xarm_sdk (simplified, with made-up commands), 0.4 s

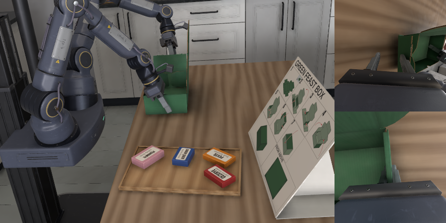R 456 0 22, 41 1 -91, 1 -100 0, 9. L 461 367 84, 18 -52 -83, -10 -85 51, 55. Base. Camera 615 -1375 699, -11 89 -45, 99 8 -8
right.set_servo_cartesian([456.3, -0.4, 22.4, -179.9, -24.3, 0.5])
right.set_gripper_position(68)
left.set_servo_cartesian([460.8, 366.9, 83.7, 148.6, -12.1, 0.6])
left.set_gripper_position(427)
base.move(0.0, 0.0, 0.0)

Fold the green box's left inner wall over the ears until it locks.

right.set_servo_cartesian([457.2, -1.3, 19.8, -180.2, -25.0, 0.7])
right.set_gripper_position(32)
left.set_servo_cartesian([461.4, 315.2, 106.8, 150.1, -12.0, 0.6])
left.set_gripper_position(428)
base.move(0.0, 0.1, 0.0)
